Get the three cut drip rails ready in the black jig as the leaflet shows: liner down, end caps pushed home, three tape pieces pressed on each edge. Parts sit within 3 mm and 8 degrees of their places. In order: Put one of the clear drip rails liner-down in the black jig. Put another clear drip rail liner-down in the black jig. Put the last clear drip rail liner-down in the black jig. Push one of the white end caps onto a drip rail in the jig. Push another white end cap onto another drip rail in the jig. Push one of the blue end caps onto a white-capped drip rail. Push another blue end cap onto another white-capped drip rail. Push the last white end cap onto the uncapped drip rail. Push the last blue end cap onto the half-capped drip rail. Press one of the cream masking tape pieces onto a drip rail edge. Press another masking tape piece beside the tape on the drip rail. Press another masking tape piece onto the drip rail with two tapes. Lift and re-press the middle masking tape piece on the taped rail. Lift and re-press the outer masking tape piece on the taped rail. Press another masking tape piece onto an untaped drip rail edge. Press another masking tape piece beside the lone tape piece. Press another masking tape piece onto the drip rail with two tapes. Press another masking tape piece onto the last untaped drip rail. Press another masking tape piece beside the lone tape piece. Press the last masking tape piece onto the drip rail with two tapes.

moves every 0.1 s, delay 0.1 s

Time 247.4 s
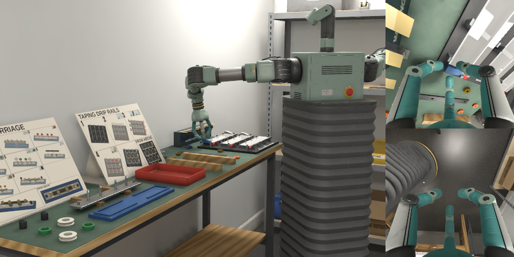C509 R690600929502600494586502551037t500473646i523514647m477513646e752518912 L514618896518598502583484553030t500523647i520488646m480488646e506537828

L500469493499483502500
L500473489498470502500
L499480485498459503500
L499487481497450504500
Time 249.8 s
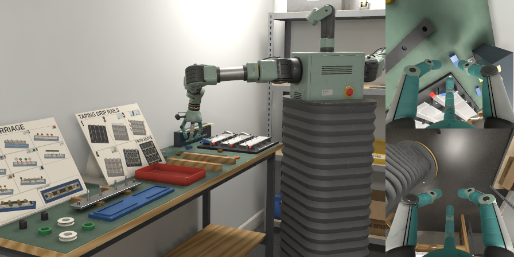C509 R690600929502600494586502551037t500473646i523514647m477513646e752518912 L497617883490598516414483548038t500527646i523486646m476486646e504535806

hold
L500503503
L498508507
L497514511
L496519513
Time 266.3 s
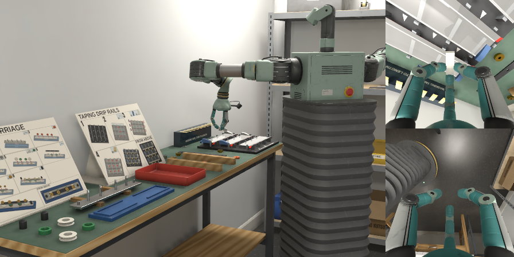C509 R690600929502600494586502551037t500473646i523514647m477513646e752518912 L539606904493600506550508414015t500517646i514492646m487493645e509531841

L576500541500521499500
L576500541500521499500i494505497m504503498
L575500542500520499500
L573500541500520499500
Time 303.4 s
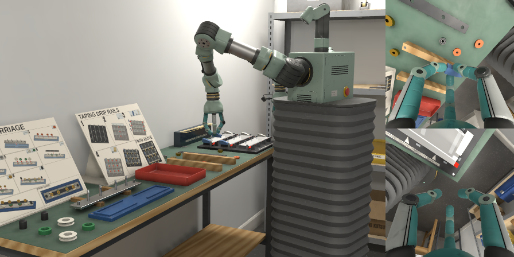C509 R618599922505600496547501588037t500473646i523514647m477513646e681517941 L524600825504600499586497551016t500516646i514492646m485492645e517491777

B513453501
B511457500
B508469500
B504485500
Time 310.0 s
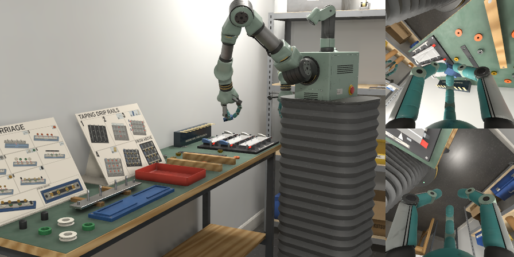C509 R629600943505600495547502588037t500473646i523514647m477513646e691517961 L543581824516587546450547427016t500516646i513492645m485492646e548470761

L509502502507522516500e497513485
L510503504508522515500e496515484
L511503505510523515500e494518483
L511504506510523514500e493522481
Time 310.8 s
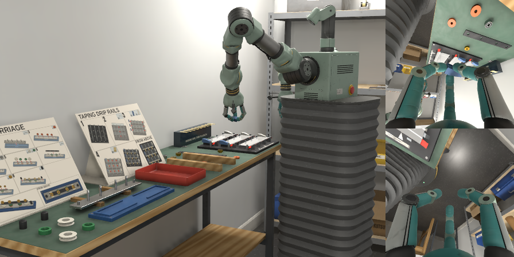C509 R629600943505600495547502588037t500473646i523514647m477513646e691517961 L548584827513582555410534471016t500516646i513492645m485492646e546481749

L510503507509517507500e496555463
L508503506509515507500e499563462
L507502506508514506500e501566464
L506502506507512505500e501562473
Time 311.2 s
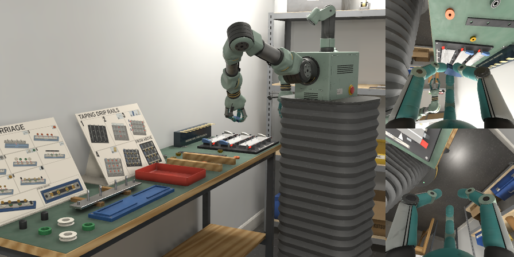C509 R629600943505600495547502588037t500473646i523514647m477513646e691517961 L552585829518577561404528493016t500516646i513492645m485492646e545497737

L507502506507512504500e501556481
L508502507506512504500e499548488
L508502507507512504500e499541493
L509502508507512503500e497536498
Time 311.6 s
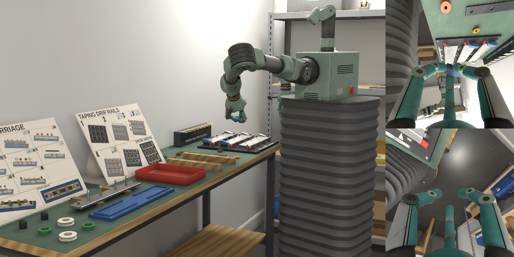C509 R629600943505600495547502588037t500473646i523514647m477513646e691518961 L553586831523573564403523508016t500516646i513492645m485492646e546514729

L509502508508513503500e496531501
L510502509508515503500e494528503
L511503510510517503500e492528506
L513503512511519503500e490528510
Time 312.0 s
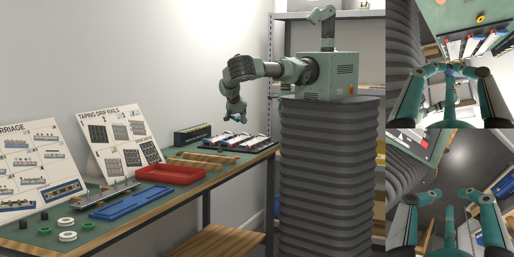C509 R629600943505600495547502588037t500473646i523514647m477513646e691517961 L556587834530569566405518524016t500516646i513492645m485492646e545524728

L513504513512520502500e489529511
Re498499499 L514503514512520501500e487526515
L514503514512519501500i499500500m504504498e486524518
L514503515511519500500e485524520
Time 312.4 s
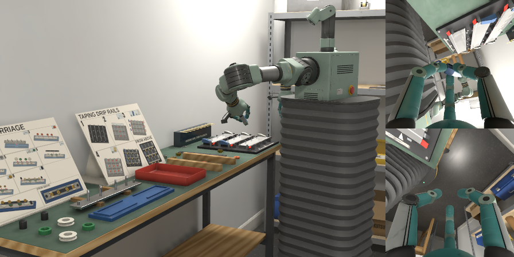C509 R629600943505600495547502588037t500473646i523514647m477513646e691517961 L560588838543561566412512545016t500516646i513492645m485492646e542533731

L514503515511520500500e483521523
L513503514510519499500
L512503513510518499500
L511502513509516499500
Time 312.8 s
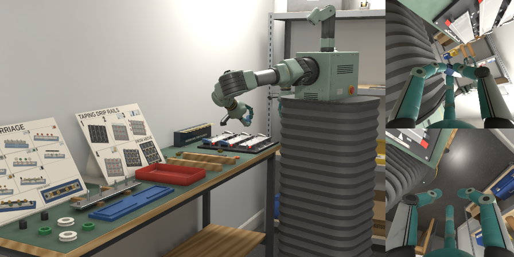C509 R629600943505600496547502588037t500473646i523514647m477513646e691517961 L564589843557553563424506564016t500516646i514492646m485492646e537539738

L511502512508515499500
L510501511506513499500e488514523
L509501509505512498500e489512522
L507501507505510498500e491509519
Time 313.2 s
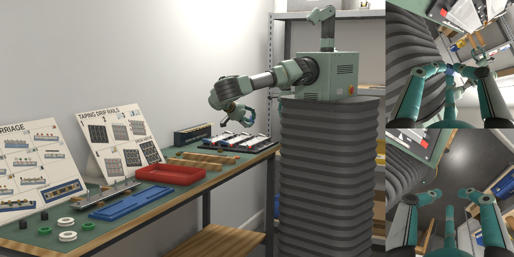C509 R629600943505600495547502588037t500473646i523514647m477513646e691517961 L568590847568547557436500577016t500516646i514492646m485492646e534545745

L505501506504508499500
L504500504503505499500
hold
hold
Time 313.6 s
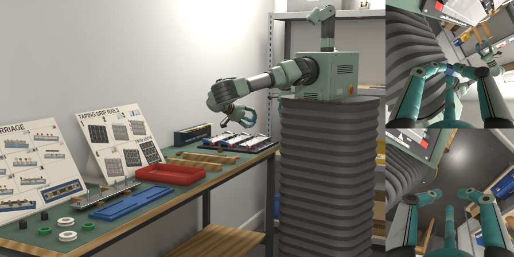C509 R629600943505600495547502588037t500473646i523514647m477513646e691517961 L570590849574543552444497583016t500516646i514492646m485492646e531548750

L502499500500501500500
hold
hold
hold
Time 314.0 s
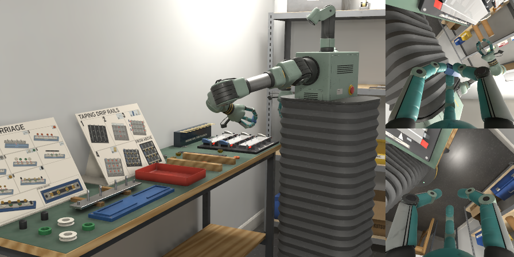C509 R629600943505600495547502588037t500473646i523514647m477513646e691517961 L570590849575543551445497583016t500516646i514492646m485492646e531548751

hold
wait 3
L500499501501502504500
L499500503502505508500
L496501506504510515500
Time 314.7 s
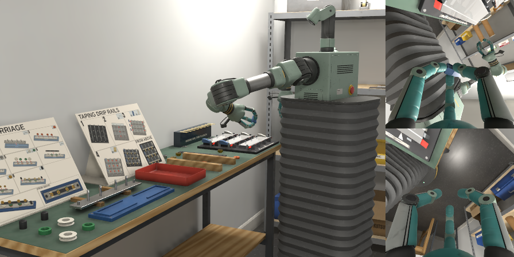C509 R629600943505600495547502588037t500473646i523514647m477513646e691517961 L570591849575544550446496584016t500516646i514492646m485492646e531548751

L494502509505515521500
L491502512507520529500
L490503514508524534500
L489504515509527537500
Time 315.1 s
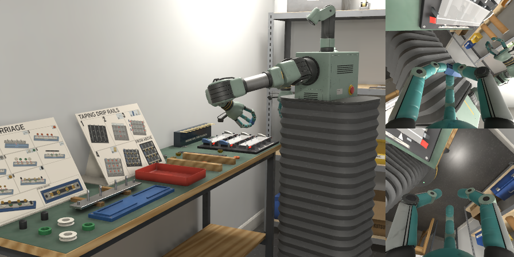C509 R629600943505600496547502588037t500473646i523514647m477513646e691517961 L568592852570558541464480591016t500516646i513492646m485492646e528548757

L489504516509529538500
L488504516508532537500
L488505516506534536500i498502499m505503498e485480549
L488505516502536533500e486478554
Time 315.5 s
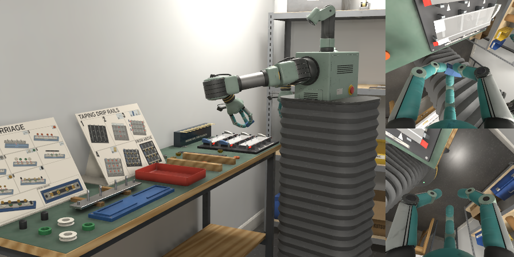C509 R629600943505600495547502588037t500473646i523514647m477513646e691517961 L563594857553580528507464593016t500516646i513492646m485492646e523545769

L488505516499538531500
L489505516497539530500
L489506516496539529500i497502498m505505497
L490509514496536526500i498501499m504505497
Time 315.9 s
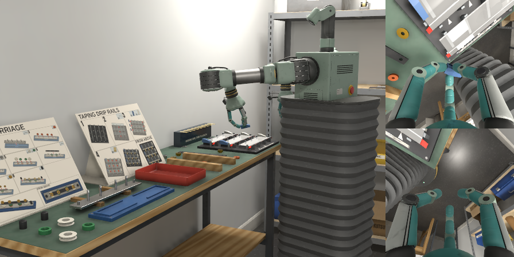C509 R629600943505600495547502588037t500473646i523514647m477513646e691517961 L559597862530595510556474579016t500515646i514492646m486491646e520538787

L492513511496531522500m504504498
L494518508497524517500i499500500
L496523505498517512500
L498525502
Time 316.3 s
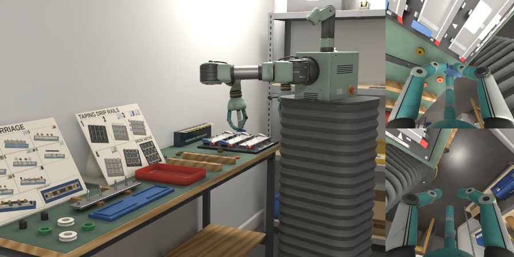C509 R629600943505600495547502588037t500473646i523514647m477513646e691517961 L555602865508600499583494556016t500516646i514492646m486491646e520532802

L499525500499504503500
L500521499
L501515499
L501508499
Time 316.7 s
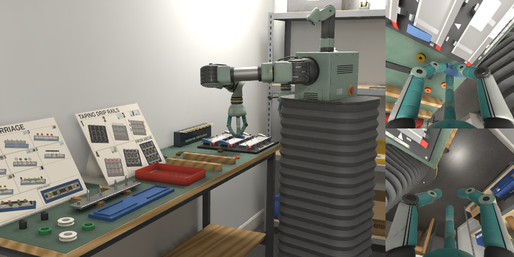C509 R629600943505600495547502588037t500473646i523514647m477513646e691517961 L555610866504600498586498551016t500516646i514492646m486491646e520535806

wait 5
L500499499
hold
hold
L500503499501500500500
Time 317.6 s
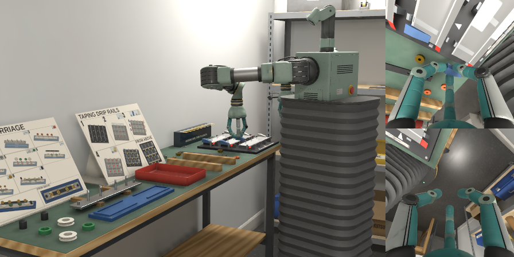C509 R629600943505600495547502588037t500473646i523514647m477513646e691517961 L555612866504600498586498551016t500516646i514492646m486491646e520536807

L501508499
L501513499
L501515499501500500500t500497499i498501499m504505497
L501515500502500500500
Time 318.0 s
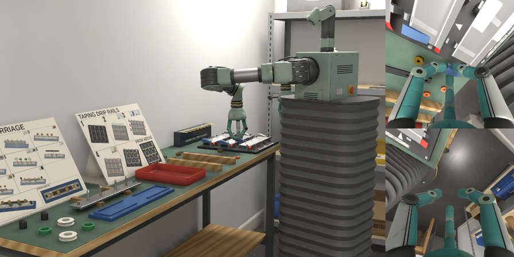C509 R629600943505600495547502588037t500473646i523514647m477513646e691517961 L555615866504600499586497551016t500516646i514492646m486491646e521538806

L501514500
L501509500
hold
hold
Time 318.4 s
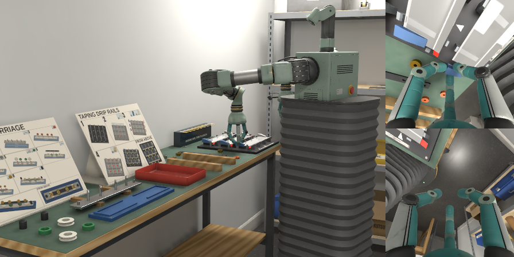C509 R629600943505600495547502588037t500473646i523514647m477513646e691517961 L555619866504600500586497551016t500516646i513492646m486492645e521541806

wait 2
L501500499
L502501500501501499500
L502502501502501498500
L503502502503501497500
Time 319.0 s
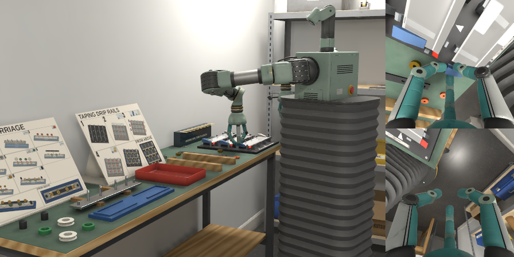C509 R629600943505600495547502588037t500473646i523514647m477513646e691517961 L555620867504600501586496551016t500516646i513492646m485492645e521542806

L503501503503501497500m503504498
L504501504
L504500505
L505499505
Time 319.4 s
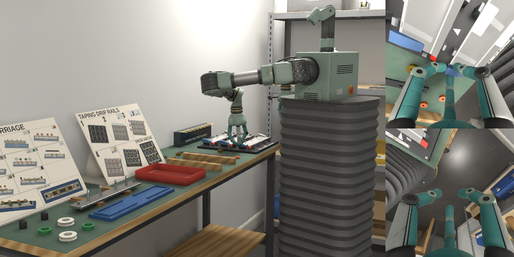C509 R629600943505600495547502588037t500473646i523514647m477513646e691517961 L556620868507600503586492550016t500516646i513492646m485492645e521543805

L504499505
L504499505
L504499506t500496498i498502499m505505498
L505498507i497502499m506507497
